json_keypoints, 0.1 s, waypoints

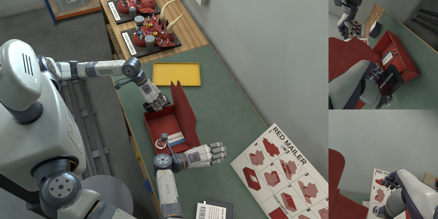R 592 -174 222, 75 16 -65, 66 -32 68, 60, tips 15 9 125, 21 84 125, 4 85 125, -13 85 122, -27 87 109. L 481 181 108, 35 2 -94, -13 99 -2, 51, tips 15 -15 124, 21 -81 126, 4 -81 126, -12 -76 122, -28 -90 109. Camera 254 -497 1181, 20 50 -84, 93 -37 0
{"right": {"points": [502.2, -193.2, 299.2, 565.7, -161.3, 194.5, 618.2, -187.0, 249.0], "thumb": [15.0, 9.3, 124.6], "index": [21.2, 83.9, 125.5], "middle": [4.4, 84.6, 125.1], "ring": [-12.7, 85.0, 121.9], "little": [-27.4, 86.6, 109.0]}, "left": {"points": [440.0, 178.3, 221.0, 477.0, 216.1, 107.5, 486.0, 145.6, 109.3], "thumb": [14.7, -15.0, 124.0], "index": [21.0, -81.4, 125.5], "middle": [3.7, -80.7, 125.8], "ring": [-12.4, -76.0, 121.6], "little": [-27.6, -90.1, 108.9]}}

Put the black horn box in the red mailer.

{"right": {"points": [502.5, -193.1, 299.8, 565.6, -161.2, 194.8, 618.5, -187.0, 249.5], "thumb": [14.8, 9.6, 124.5], "middle": [4.4, 84.8, 125.2], "ring": [-12.7, 85.1, 121.8], "little": [-27.9, 86.9, 109.2]}, "left": {"points": [444.0, 129.4, 221.0, 484.4, 155.2, 107.5, 486.6, 99.3, 109.3], "thumb": [13.5, -27.4, 122.1], "index": [20.8, -77.9, 125.4], "middle": [4.6, -73.2, 124.7], "ring": [-12.0, -74.1, 121.4], "little": [-27.5, -90.2, 109.0]}}
